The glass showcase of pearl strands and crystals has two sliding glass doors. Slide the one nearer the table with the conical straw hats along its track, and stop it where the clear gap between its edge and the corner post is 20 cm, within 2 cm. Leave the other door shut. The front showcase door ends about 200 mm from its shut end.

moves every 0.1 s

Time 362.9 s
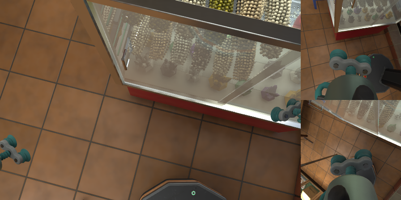C580 R572657271459588525586528543040e560559217 L424668252547577542574491434040e427583173

hold
L508498502503500501500
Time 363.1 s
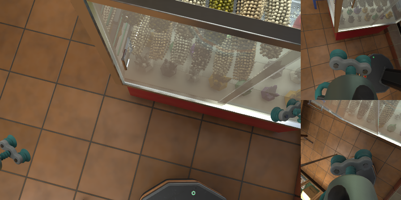C580 R572657271459588525586528543040e560559217 L425668252547577543574491434040e427583173

L522495505507499502500
L535493512512498502500
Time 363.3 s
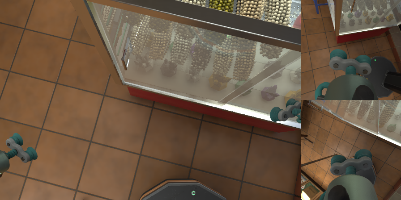C580 R572657271459588525586528543040e560559217 L430667253546575548575497434040e430581173

L545492520516498503500
L547492528518497504500
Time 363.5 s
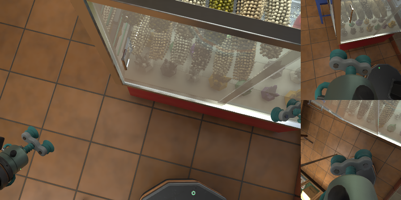C580 R572656271459588525586528543040e560559217 L441665258543569558576507435040e435578174

L545494533519497504500e526496516
L542496538519497504500
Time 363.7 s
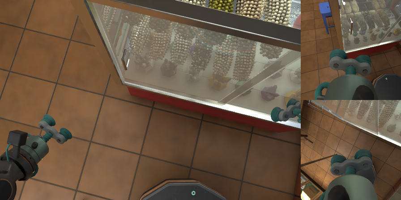C580 R572657271459588525586528543040e560559217 L450664265540562568577518439040e440577177

L539498541519497504500
L536499544519497504500
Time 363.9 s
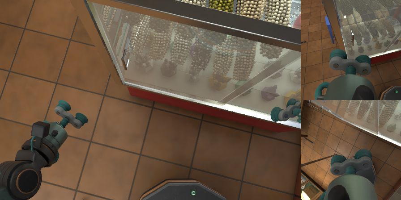C580 R572657272459588525586528543040e560559217 L458664275537553576577528443040e445579182

L534500546519498504500
L531500548519497504500e518524531
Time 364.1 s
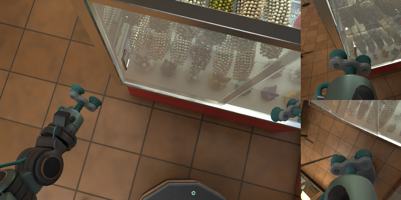C580 R572656271459588525586528543040e560559217 L465664284534543583577537449040e448583188

L528500550520497503500e518529532
L525501550520497503500e516534531
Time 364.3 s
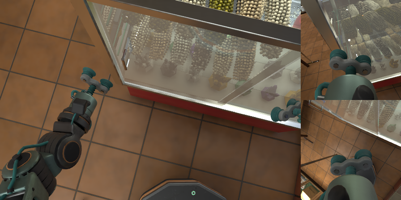C580 R572657271459588525586528543040e560559217 L471664295532532589577546456040e452589194

L523502549519497504500e511538529
L519501544519497504500e502541525
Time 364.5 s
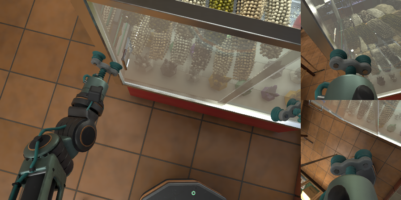C580 R572657272459588525586528543040e560559217 L476664305529520593576554464040e455596200

L514501539519497504500e498543521
L510501532516497503500e496542517
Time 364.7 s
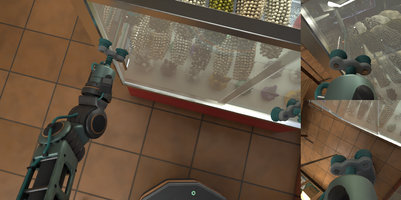C580 R572657272459588525586528543040e560559217 L479664313527509596576560473040e455605205

L507500524512498502500e498534513
L503499515508499501500
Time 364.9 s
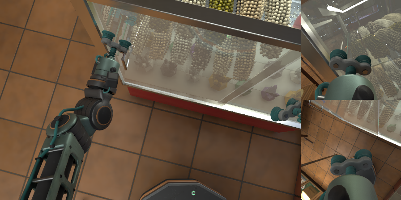C580 R572656272459588525586528543040e560559217 L480664318526502597575562479040e454613208

L501500506
hold
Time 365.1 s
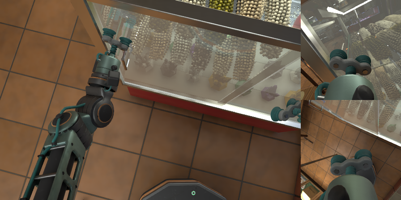C580 R572657272459588525586528543040e560559217 L481664318526500597575563480040e455615209

hold
L500500500500500500460
L500500502
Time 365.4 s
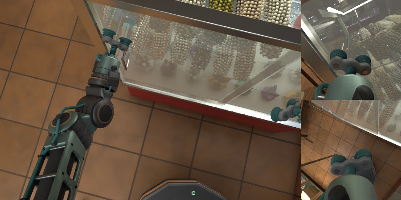C580 R572657271459588525586528543040e560559217 L480664318526500597575563480040e455615209

L501500504
L501500505
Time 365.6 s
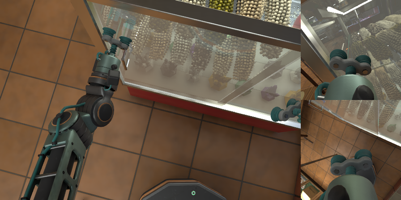C580 R572657272459588525586528543040e560559217 L481664319526500597575563480000e455616209

L501500504
L501499504
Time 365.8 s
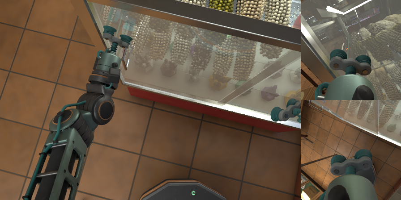C580 R572657272459588525586528543040e560559217 L481664320526500597575563480000e455617209

L501499505
L502500505
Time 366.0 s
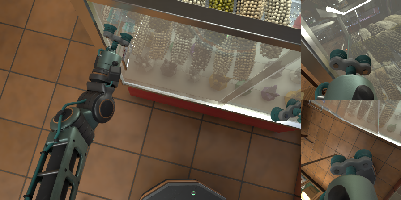C580 R572657271459588525586528543040e560559217 L481664321526500597575563480000e456617210

L501500505
L501500505
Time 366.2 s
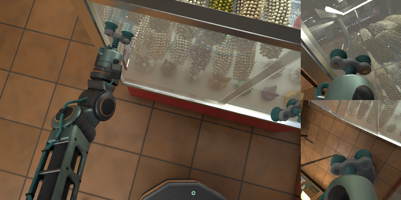C580 R572657272459588525586528543040e560559217 L482664323526500597575563480000e456619210

L499500497
hold
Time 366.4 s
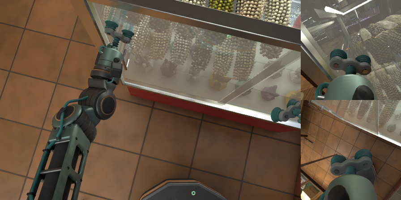C580 R572656271459588525586528543040e560559217 L482664323526500597575563480000e456619210

hold
hold
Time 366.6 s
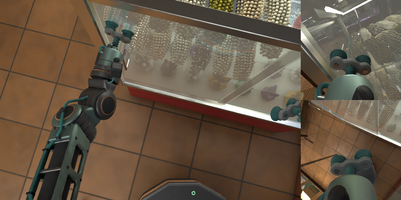C580 R572657272459588525586528543040e560559217 L482664323526500597575563480000e456618210

hold
hold
L500501497
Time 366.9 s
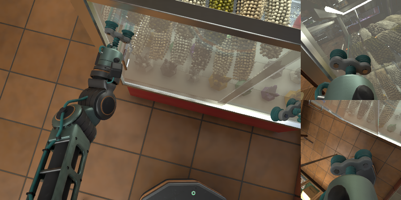C580 R572657272459588525586528543040e560559217 L482664323526500597575563480000e456618210

L505501496
L513501495
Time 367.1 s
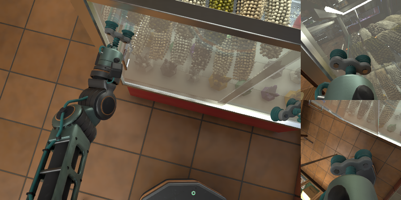C580 R572657272459588525586528543040e560559217 L482664323526500597575563480000e456618210

L526501491
L538501488
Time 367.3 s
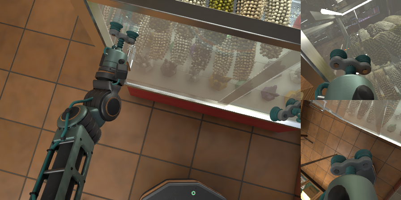C580 R572657272459588525586528543040e560559217 L486664322526500597575563480000e458617210

L548501486
L552501485
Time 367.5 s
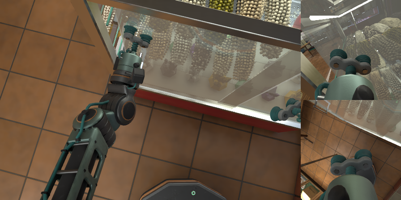C580 R572657272459588525586528543040e560559217 L496664319525500597575563481000e462615210

L554501484
L552501484
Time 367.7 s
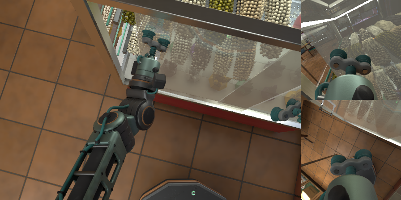C580 R572657272459588525586528543040e560559217 L507664316525500597576563481000e466614211

L550501485
L545501486
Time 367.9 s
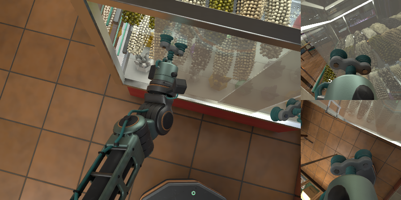C580 R572657272459588525586528543040e560559217 L517664314524499597576563481000e470614211

L536501488
L527501490e505504502
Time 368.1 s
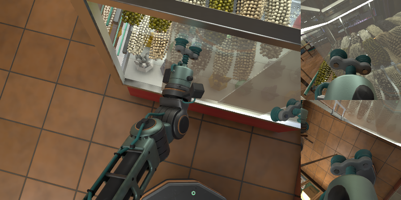C580 R572657272459588525586528543040e560559217 L525664312524499597576563481000e473614212

L518501493
L511501494
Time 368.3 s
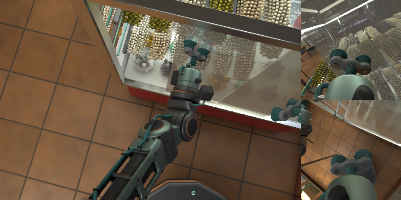C580 R572657272459588525586528543040e560559217 L528664311524499597576563481000e474616212

L506501496
hold
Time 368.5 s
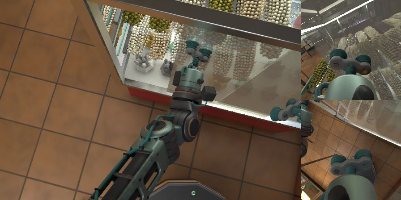C580 R572657272459588525586528543040e560559217 L529664311525499597576563481000e474616212

hold
hold
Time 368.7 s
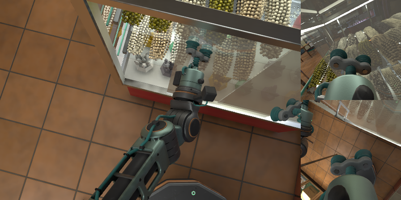C580 R572657272459588525586528543040e560559217 L529664311525499597576563481000e474616212

L502501497499501500530
hold
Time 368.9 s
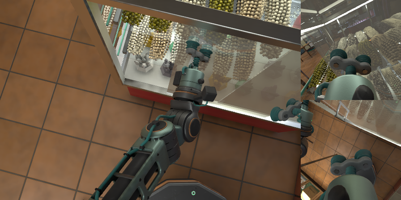C580 R572657272459588525586528543040e560559217 L529664311525499597576563481000e474616212

hold
hold
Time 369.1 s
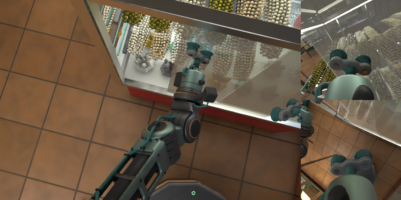C580 R572657271459588525586528543040e560559217 L530664310525500597575563480040e474616212

L500499498
L498500495e494499499
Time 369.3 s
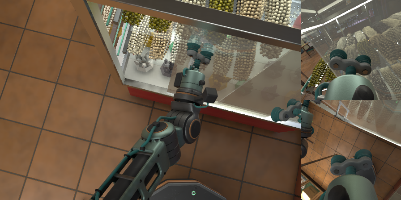C580 R572657271459588525586528543040e560559217 L530664309525500597575563480040e474615212

L497500490e488499499
L494500479e478497497
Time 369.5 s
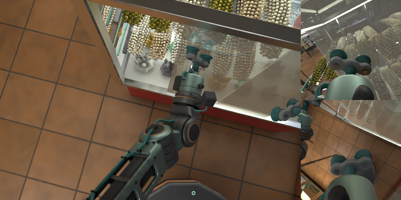C580 R572656272459588525586528543040e560559217 L529664307525500597575563480040e472615212

L491500468e470496495
L489499460e466497493
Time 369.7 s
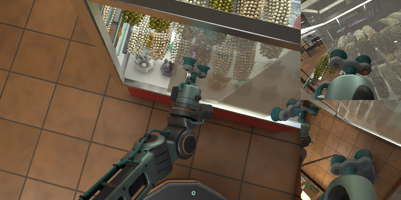C580 R572657272459588525586528543040e560559218 L527664299525500597575563480040e465614211

L488499459e473491492
L490499466e486486492
